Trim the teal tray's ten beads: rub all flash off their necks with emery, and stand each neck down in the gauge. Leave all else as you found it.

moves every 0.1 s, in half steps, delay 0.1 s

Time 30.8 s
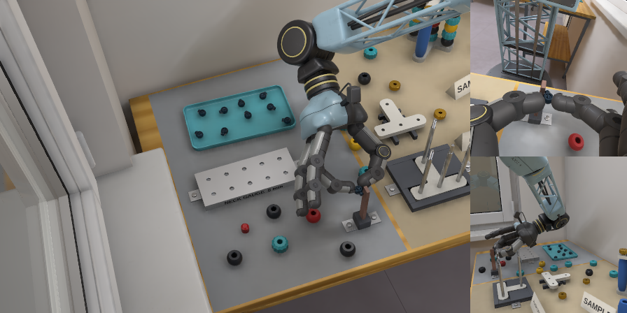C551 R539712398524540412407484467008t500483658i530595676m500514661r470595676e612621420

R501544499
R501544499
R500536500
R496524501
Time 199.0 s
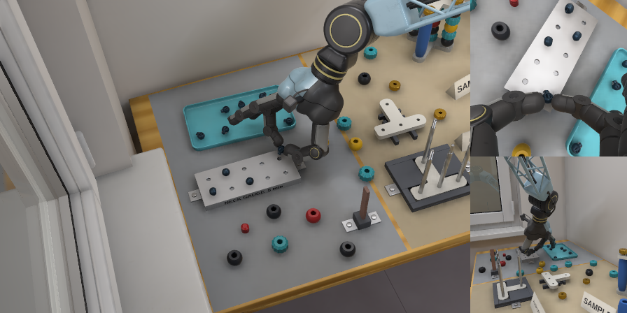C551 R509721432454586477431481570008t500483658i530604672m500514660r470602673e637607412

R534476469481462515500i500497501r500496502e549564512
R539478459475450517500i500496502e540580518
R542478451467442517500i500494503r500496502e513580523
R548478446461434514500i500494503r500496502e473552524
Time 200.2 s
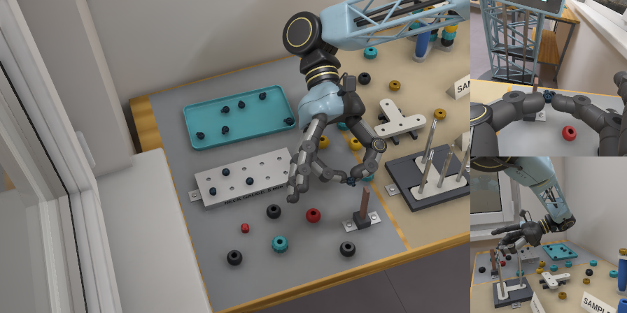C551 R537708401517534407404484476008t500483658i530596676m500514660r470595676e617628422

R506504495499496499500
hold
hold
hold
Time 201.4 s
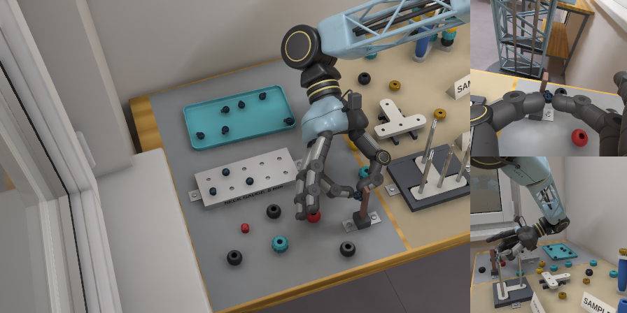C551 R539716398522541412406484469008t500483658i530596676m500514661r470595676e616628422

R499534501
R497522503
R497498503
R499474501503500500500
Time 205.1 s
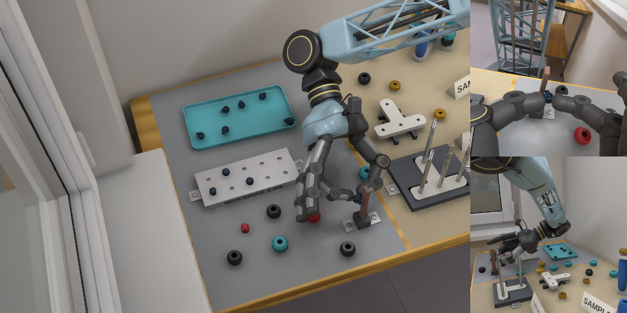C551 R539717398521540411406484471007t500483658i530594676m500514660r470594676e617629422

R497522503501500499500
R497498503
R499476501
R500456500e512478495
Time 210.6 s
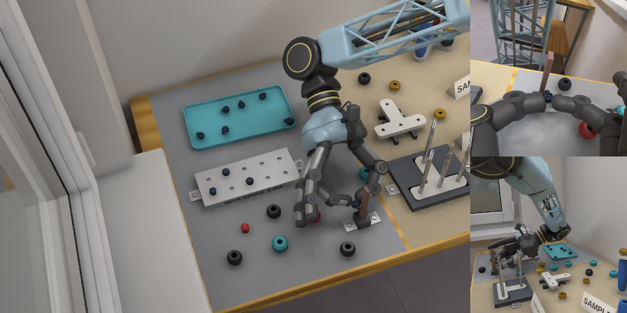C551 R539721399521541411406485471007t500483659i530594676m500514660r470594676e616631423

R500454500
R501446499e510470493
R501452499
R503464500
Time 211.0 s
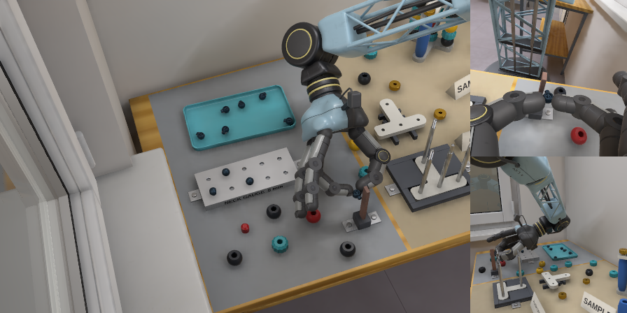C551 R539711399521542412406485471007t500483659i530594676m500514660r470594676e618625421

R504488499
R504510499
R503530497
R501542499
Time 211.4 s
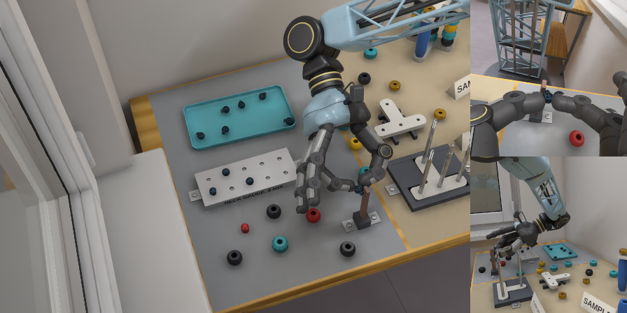C551 R539712399520542412406485471008t500483658i530594676m500514660r470594676e618625421

R501546499
R501544499
R500534500
R496522501
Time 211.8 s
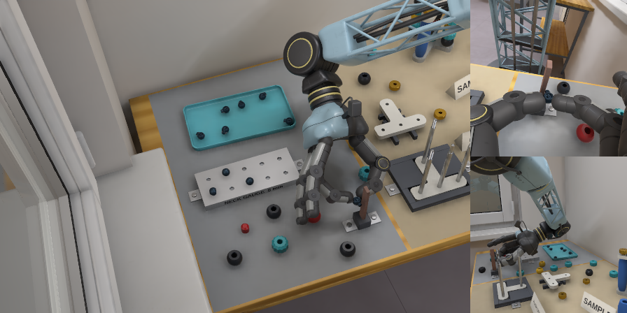C551 R539719399521542411406485471008t500483659i530594676m500514660r470594676e616629422

R496500501
R499476501
R500456500e510474493
R501446499e512470492
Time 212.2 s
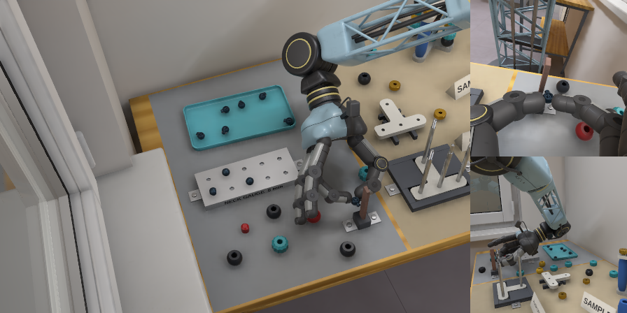C551 R539716399521542412406485471007t500483659i530594676m500514660r470594676e616628422

R501452499e512472492
R501464499
R504488499
R504510499
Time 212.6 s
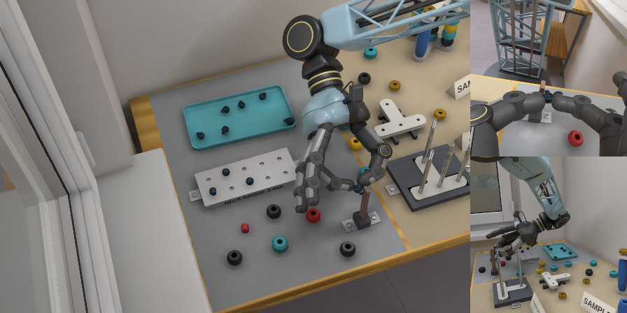C551 R539709399521542412406485471007t500483659i530594676m500514660r470594676e618623421

R503528500
R501540499
R501546499
R501546499
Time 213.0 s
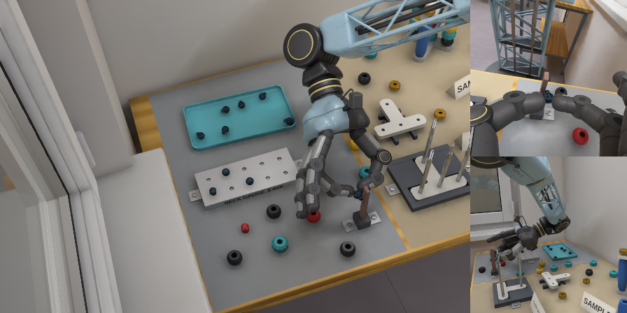C551 R539716399521542411406485471008t500483659i530594676m500514660r470594676e617628422

R500536500
R496522501t500510494m500484492
R496498501
R499476501
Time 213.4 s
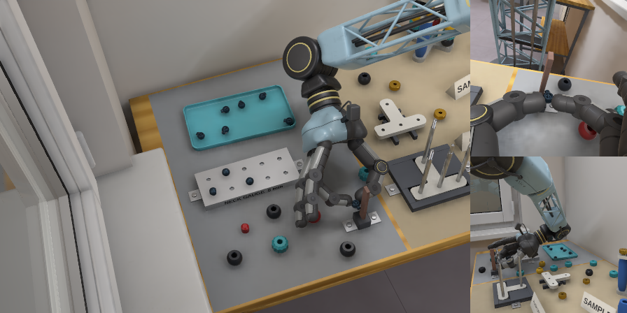C551 R539721399521541411406485471007t500483659i530594676m500514660r470594676e616631423

R500456500
R501448499e512468492
R500454500e510476493
R499466501
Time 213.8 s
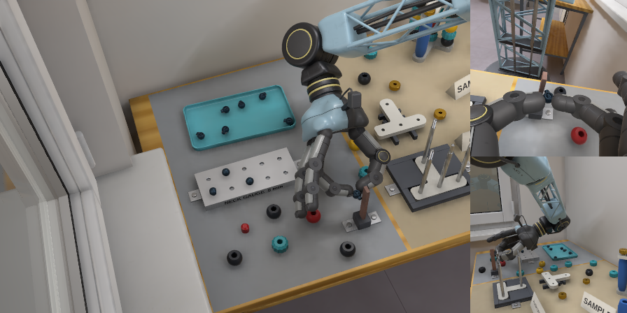C551 R539711399521542412406485471007t500483659i530594676m500514661r470594676e618625421

R497480503
R497490503
hold
hold
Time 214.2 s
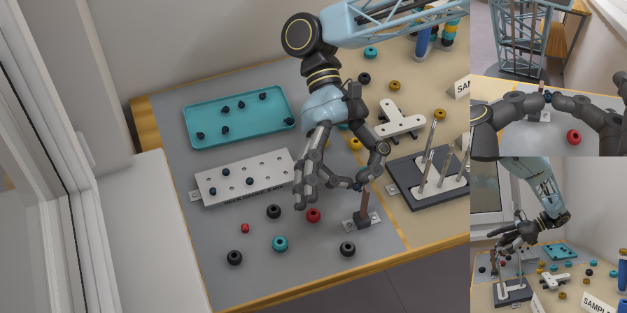C551 R538708399521542412406485471007t500483659i530594676m500514661r470594676e617623421

hold
R498500510
R498502515500502500500
R506502513503514494500
R518500508505528490500
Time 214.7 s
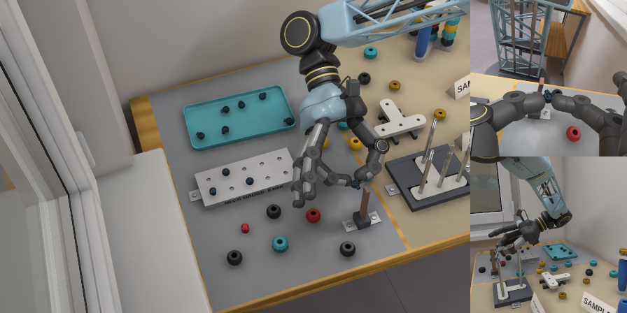C551 R538709401519542411405485472007t500483659i530594676m500514661r470594676e618623421

R528498507508538488500
R528498507506540486500
R520498498505530490500
R512498489502516496500
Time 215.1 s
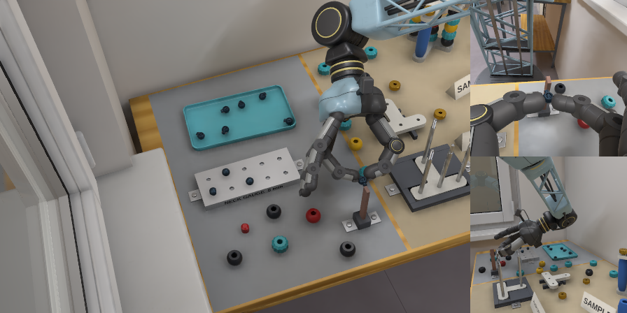C551 R543708403500545411400495498007t500483659i530594676m500514661r470594676e630616417

hold
R502498496500502500500
R499500499
hold
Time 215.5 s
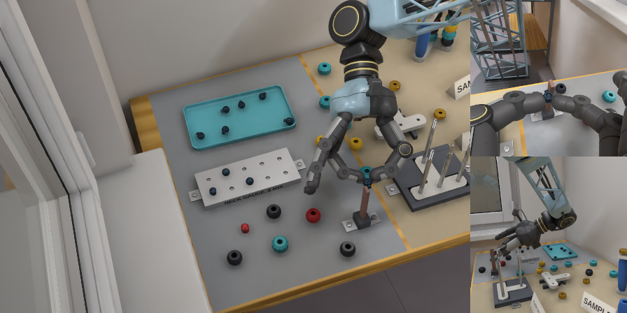C551 R544708401496546411400496502007t500483659i530594676m500514661r470594676e632615416

hold
hold
R500500497
R499500493
R499504493
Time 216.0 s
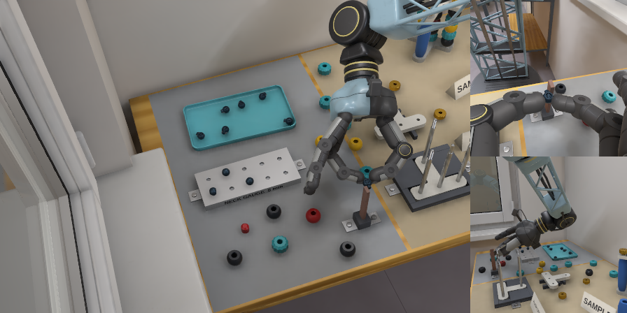C551 R543708401496546411400496502007t500483659i530594676m500514661r470594676e632615416

R499510493
R499520496
R499528496e500522508
R497530497e500524508
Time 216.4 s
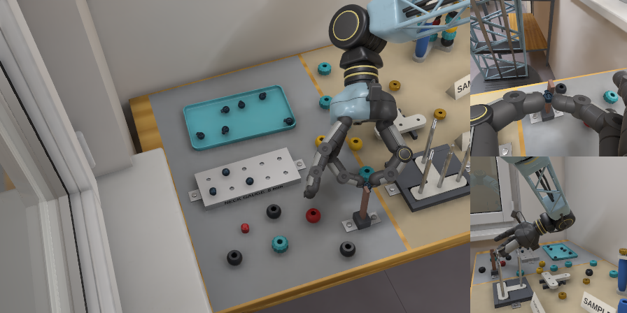C551 R543711400496546411400496502007t500483659i530594676m500514661r470594676e632617417

R500530497e498520507
R500524500e497516506
R501514501e500510503
R503498503
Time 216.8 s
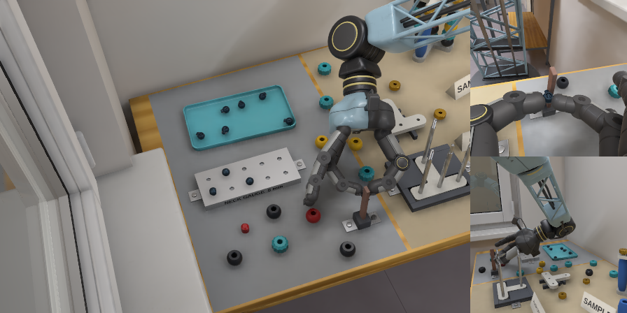C551 R543716400496545411400496502007t500483659i530594676m500514661r470594676e631620418

R501484501
R500472500
R500464500
R500468500
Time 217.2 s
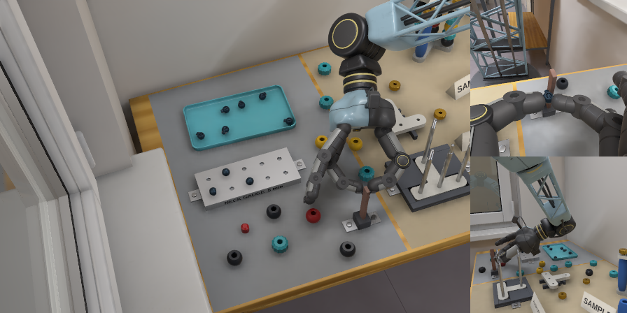C551 R543713400496546411400496502007t500483659i530594676m500514661r470594676e632617417

R499476499
R499492496
R497506494
R499520496
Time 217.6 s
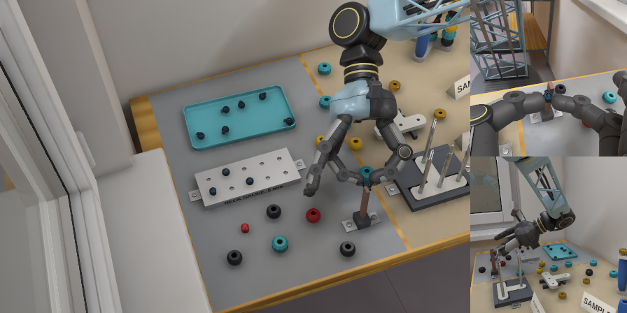C551 R543709400496546411400496502007t500483659i530594676m500514661r470594676e632615416

R499528496
R499530496
R499530496
R500524500
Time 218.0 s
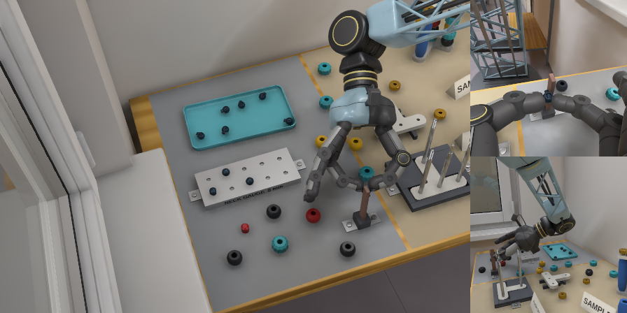C551 R543714400496545411400496502007t500483659i530594676m500514661r470594676e631619418

R501516501
R503500503m500484490
R501484501
R500470500
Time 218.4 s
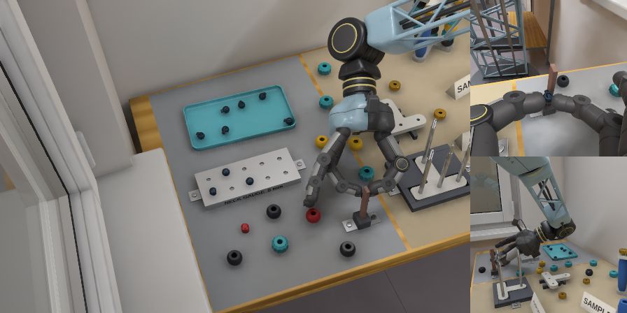C551 R543717400496545411400496502007t500483659i530594676m500514661r470594676e631620418

R500464500
R500468500e507484493
R499478499
R499492496
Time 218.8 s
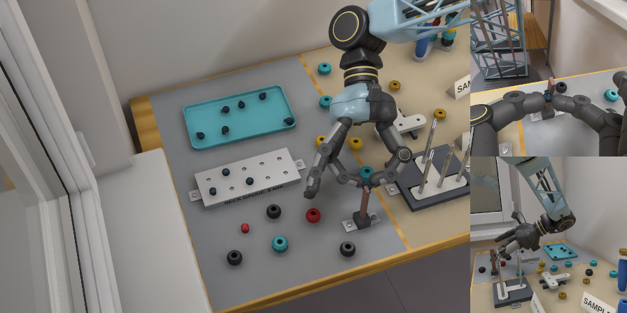C551 R543710401496546411400496502007t500483659i530594676m500514661r470594676e632616416

R497506494
R499520496
R499528496
R499530496
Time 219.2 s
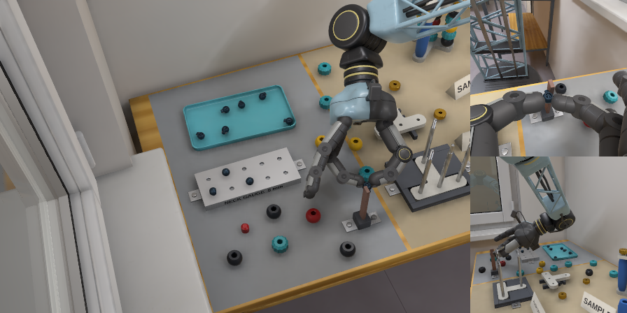C551 R543711400496546411400496502007t500483659i530594676m500514661r470594676e632616417

R499530499
R500524500
R503516503
R503500503
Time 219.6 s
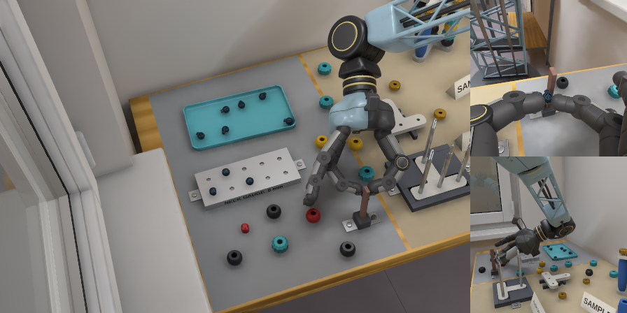C551 R543717400496545411400496502007t500483659i530594676m500513660r470594676e631620418

R501484501
R500470500
R500464500
R500470500
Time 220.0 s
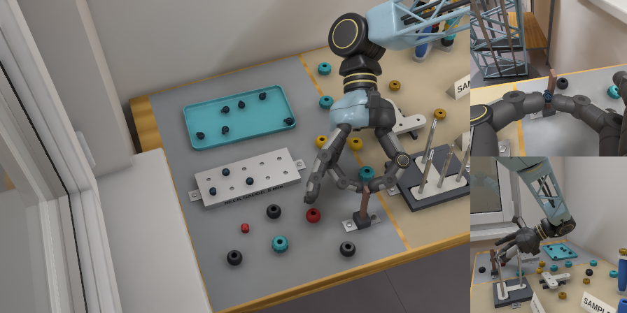C551 R543713401496546411400496502007t500483659i530594676m500513660r470594676e632616417

R500478503
R500486503
R498494504
R500498503
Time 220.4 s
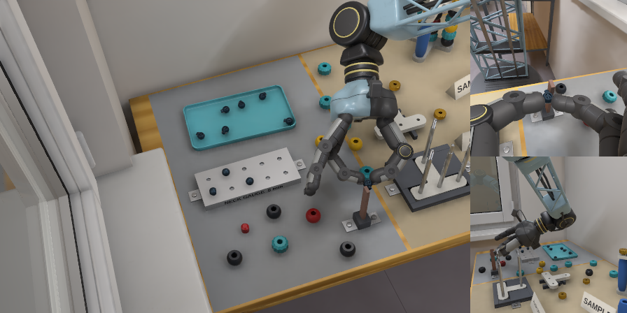C551 R544708401496546411400496502007t500483659i530594676m500513660r470594676e632614416

hold
hold
hold
R499500496501498499500
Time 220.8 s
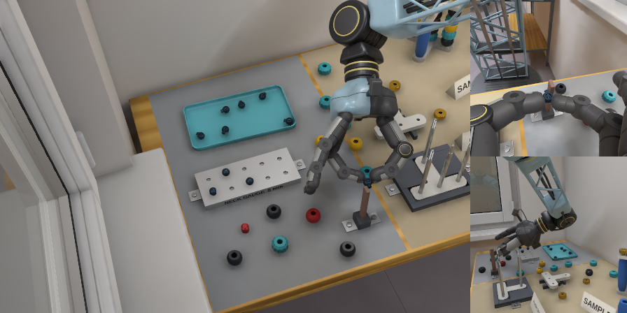C551 R544708401496546411400496502007t500483659i530594676m500513660r470594676e632615416

R498500491503498500500
R496504490
R499512493
R499520496e500516506
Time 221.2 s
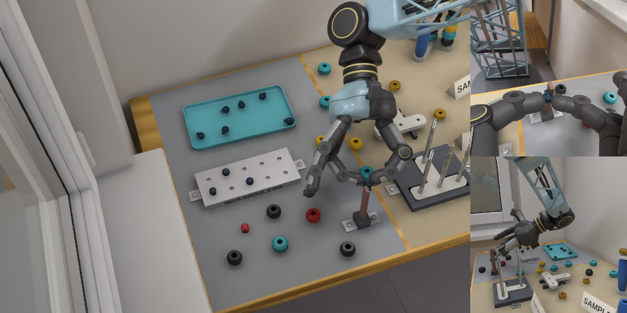C551 R543709400497547412400496501007t500483659i530594676m500513660r470594676e631614416

R499526496501500499500e501520507
R499530496e498520507
R499530499
R500524500
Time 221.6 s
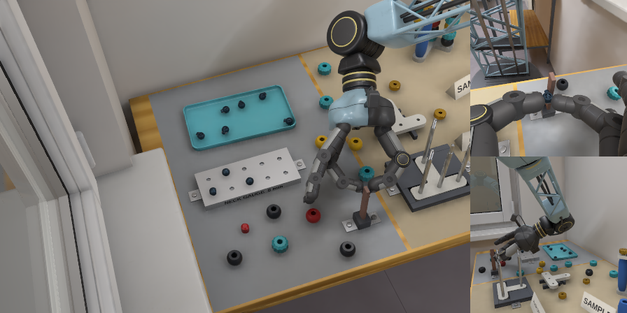C551 R543715400497547412400497501007t500483659i530594676m500513660r470594676e631618418

R501516501
R503500503
R501484501
R501470501
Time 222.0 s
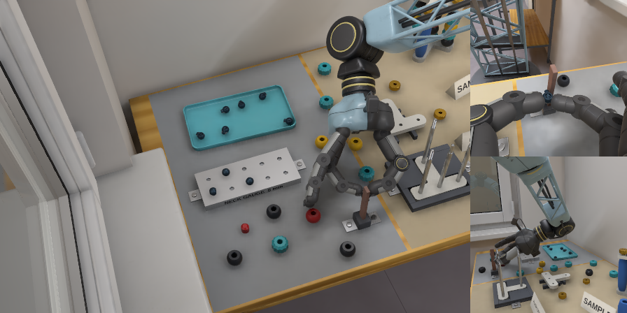C551 R543715400497547412400497501007t500483659i530594676m500513660r470594676e631618418

R500464500
R499468499
R497476497
R497492497
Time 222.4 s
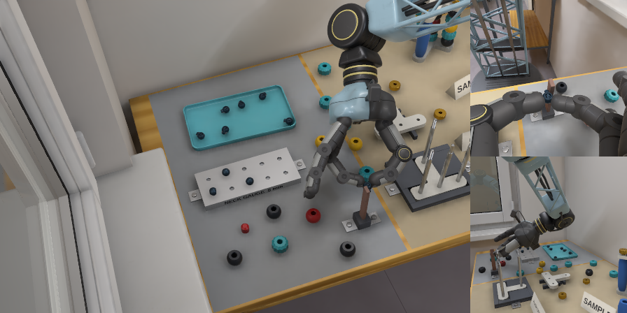C551 R543709400497548412400497501007t500483659i530594676m500513660r470594676e632614416

R497506497
R497520497
R497528497m500485492
R499530499
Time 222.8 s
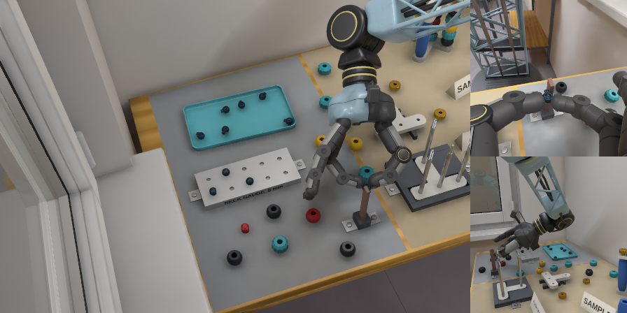C551 R543712400497547412400497501007t500483659i530594676m500513660r470594676e631616417

R499530499
R500524500
R503516503
R503500503
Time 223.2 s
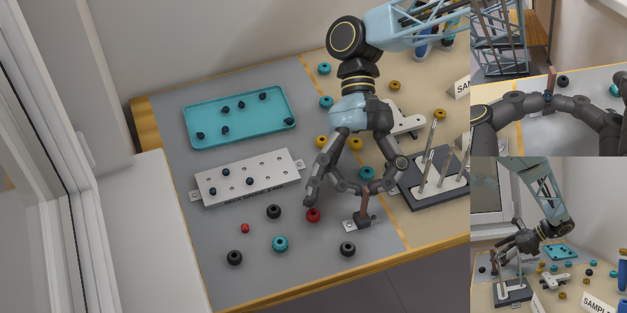C551 R543717400498547412400497501007t500483659i530594676m500513660r470594676e630619418

R501484501
R500470500
R500464500
R500468500
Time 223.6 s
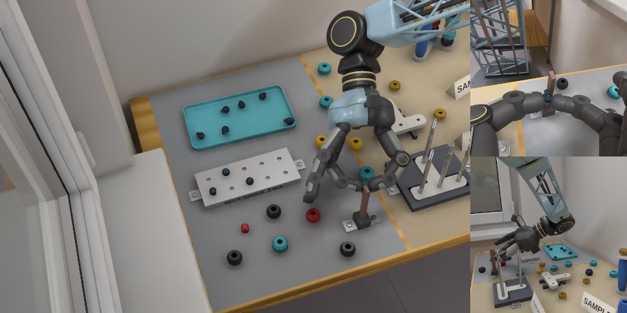C551 R543713400497547412400497501007t500483659i530594676m500513660r470594676e631617417

R500476497e507492496
R499492496e506502500
R497506497
R497520497
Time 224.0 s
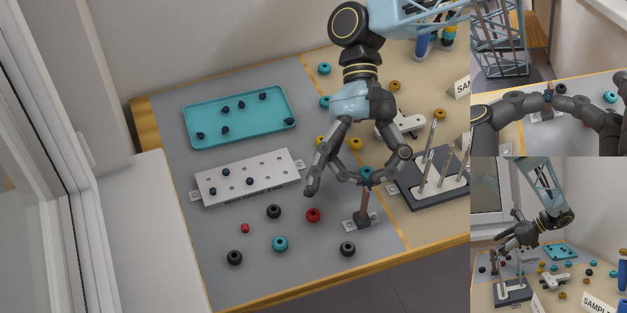C551 R543709400497547412400497501007t500483659i530594676m500513660r470594676e632614416

R497528497
R499530499
R499528499
R500522500
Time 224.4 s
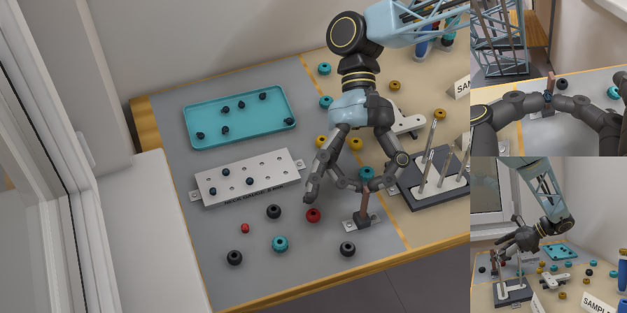C551 R543714400498547412400497501007t500483659i530594676m500513660r470594676e631617417

R503516503
R503500503
R501484501
R500470500
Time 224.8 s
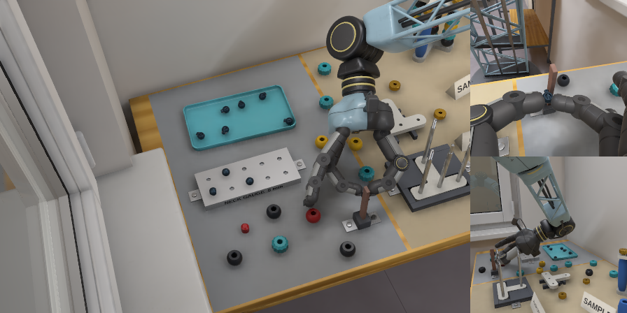C551 R543716401497547412400497501007t500483659i530594676m500513660r470594676e631619418

R500464500
R501468501
R501478501
R500488503
